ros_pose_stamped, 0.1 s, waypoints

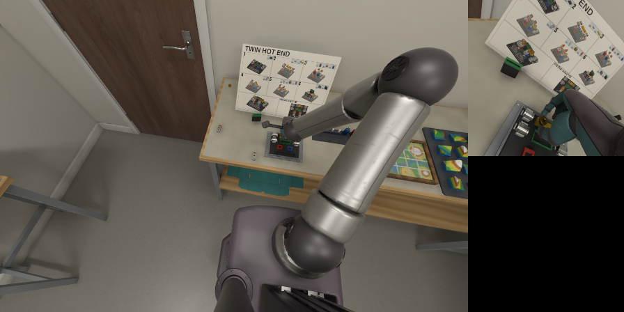R 544 11 42, 5 -1 -100, 99 -11 5, 11, tips 13 28 125, 18 64 127, 7 44 74, -9 41 66, -21 40 60. Base. Camera 6 162 791, 46 7 -88, 14 -99 0
pose: {position: {x: 0.5436, y: 0.0106, z: 0.0424}, orientation: {x: 0.745, y: 0.667, z: 0.015, w: 0.022}}
gripper: {position: 0.0106}
thumb: {thumb_x: 0.0126, thumb_y: 0.0281, thumb_z: 0.1249}
index: {index_x: 0.0180, index_y: 0.0637, index_z: 0.1266}
middle: {middle_x: 0.0067, middle_y: 0.0438, middle_z: 0.0736}
ring: {ring_x: -0.0094, ring_y: 0.0408, ring_z: 0.0664}
little: {little_x: -0.0207, little_y: 0.0396, little_z: 0.0596}
base: {forward: 0.0000, left: 0.0000, turn_left: 0.000}

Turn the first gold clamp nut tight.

pose: {position: {x: 0.5438, y: 0.0106, z: 0.0432}, orientation: {x: 0.746, y: 0.665, z: 0.016, w: 0.021}}
gripper: {position: 0.0063}
thumb: {thumb_x: 0.0026, thumb_y: 0.0324, thumb_z: 0.1248}
index: {index_x: 0.0267, index_y: 0.0598, index_z: 0.1265}
middle: {middle_x: 0.0067, middle_y: 0.0438, middle_z: 0.0729}
ring: {ring_x: -0.0094, ring_y: 0.0408, ring_z: 0.0657}
little: {little_x: -0.0213, little_y: 0.0396, little_z: 0.0587}
base: {forward: -0.0002, left: 0.0004, turn_left: 0.000}
